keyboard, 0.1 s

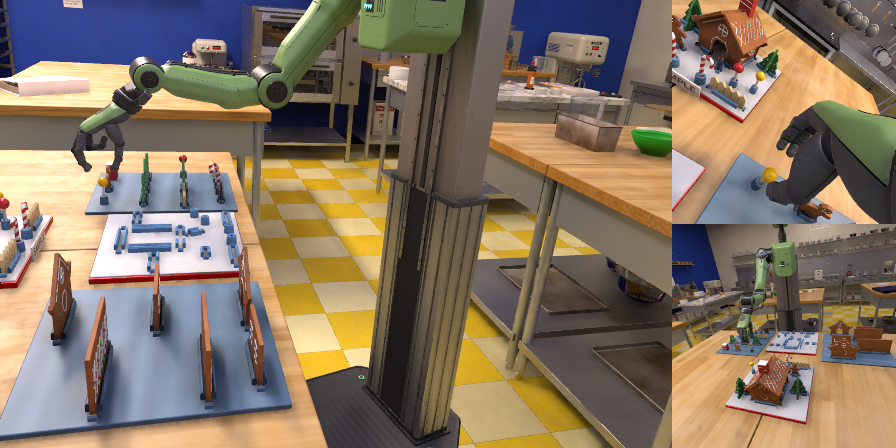R -492 370 1205, 1 100 -2, -96 0 -26, 41, tips 15 19 124, 24 75 125, 6 75 125, -10 40 66. Base. Camera 471, 3 36 93, 100 -8 0

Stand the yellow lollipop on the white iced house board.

> f1 x1
